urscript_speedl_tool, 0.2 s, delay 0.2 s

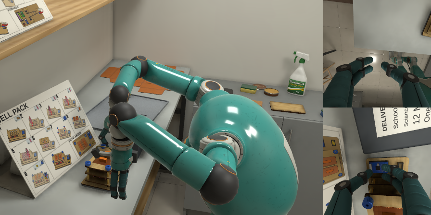R -149 800 1351, -12 99 3, 95 12 -30, 19, tips 0 -19 145, 12 18 147, -12 18 146. L -76 687 934, 0 100 0, 14 0 99, 17, tips 0 18 145, 12 -17 146, -12 -17 147. Base. Camera 858, 2 41 91, 100 -6 0

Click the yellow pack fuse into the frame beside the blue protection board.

speedl(in_tool([0.121, -0.061, -0.140, -0.04, -0.01, 0.96]), a=5) # right
rq_move(235) # right
set_thumb([0.000, -0.007, 0.006]) # right
set_index([0.000, 0.000, 0.001]) # right
set_middle([0.000, 0.005, 0.002]) # right
speedl(in_tool([0.000, 0.000, 0.000, 0.00, 0.00, 0.00]), a=5) # left
rq_move(219) # left
set_thumb([0.000, 0.000, 0.000]) # left
set_index([0.000, 0.000, 0.000]) # left
set_middle([0.000, 0.000, 0.000]) # left
set_base([0.000, 0.000, 0.00])
